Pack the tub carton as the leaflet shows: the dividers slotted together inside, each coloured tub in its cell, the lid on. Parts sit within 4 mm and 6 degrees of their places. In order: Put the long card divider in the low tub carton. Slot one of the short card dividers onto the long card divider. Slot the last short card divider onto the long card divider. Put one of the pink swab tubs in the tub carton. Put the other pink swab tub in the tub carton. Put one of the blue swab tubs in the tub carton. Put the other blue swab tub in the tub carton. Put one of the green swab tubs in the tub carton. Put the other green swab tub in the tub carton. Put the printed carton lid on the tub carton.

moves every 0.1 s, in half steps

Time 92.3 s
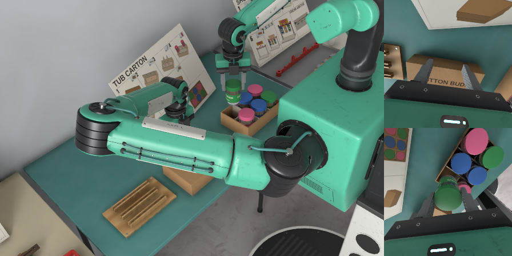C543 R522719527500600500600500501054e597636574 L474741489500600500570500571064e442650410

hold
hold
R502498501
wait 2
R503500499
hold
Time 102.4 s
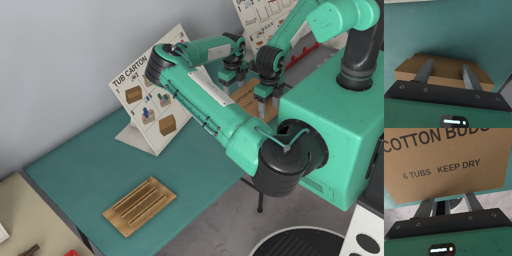C543 R553741520503600499570498571064e611655583 L524741546503600500570498571064e475655473

R502516497503500507500 L499508497501502506500
R501508496 L499504497501500506500
R501502496 L499500497501500503500
hold
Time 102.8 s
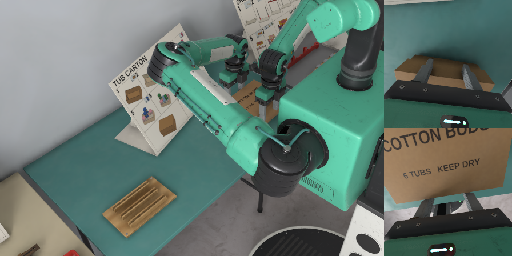C543 R553743519500600500570499571064e611656583 L524742546500600500570500571064e476654473

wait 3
R499498497
R498498496
hold
hold
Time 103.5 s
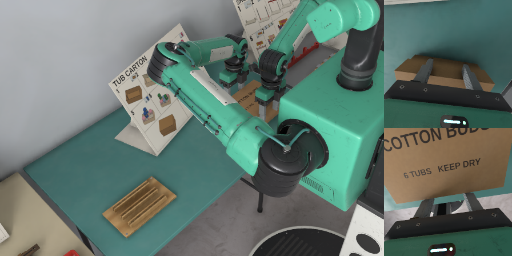C543 R553743519500600500570499571064e611656583 L524742546500600500570500571064e476655473

hold
R505496493 L494496501
R510490490500500500540 L490490508500500500540
R512466486500500500540 L489466509500500500540
R512440486500500500538e518462495 L489440509500500500538
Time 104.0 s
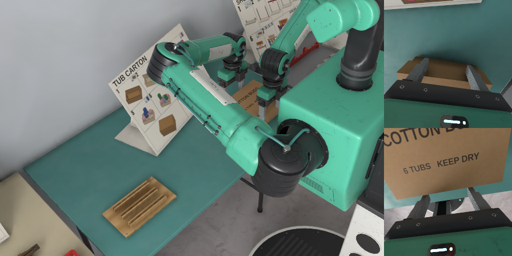C543 R554740518500600500570500571094e612655583 L522740548501600500570500571094e476654473

R512416486e524448490 L490414508
R509408487e530446489 L492406504e505452489
R507414490e527454489 L492412504
R505434493e520466492 L495432504
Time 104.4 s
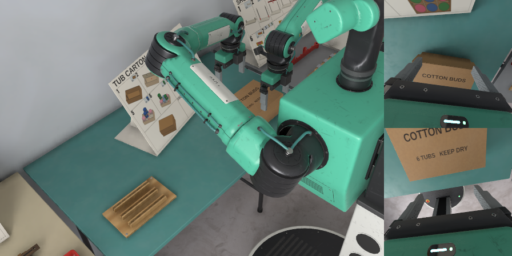C543 R556723516500600500570500571110e617644581 L521722549500600500570500571110e477644470

R502464497500500500500 L497464501
hold
R499498497 L499498497
hold
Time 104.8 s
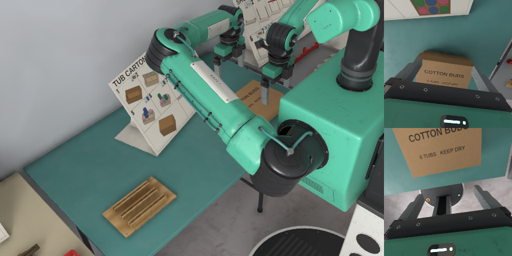C543 R556718516500600500570500571110e619641580 L520718550501600500570500571110e477642470

hold
hold
L501498496
hold
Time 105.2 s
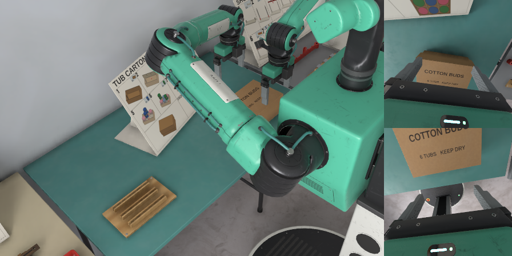C543 R556718516500600500570500571110e619641580 L520717550500600500570500571110e477642470

hold
hold
hold
hold
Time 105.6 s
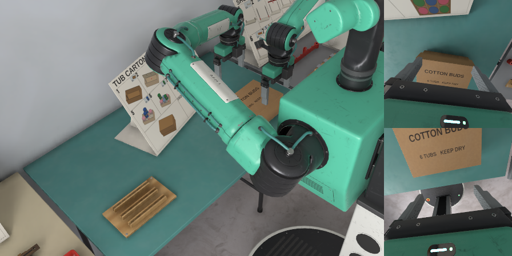C543 R556718516500600500570500571110e619641580 L520717550500600500570500571110e477642470

done
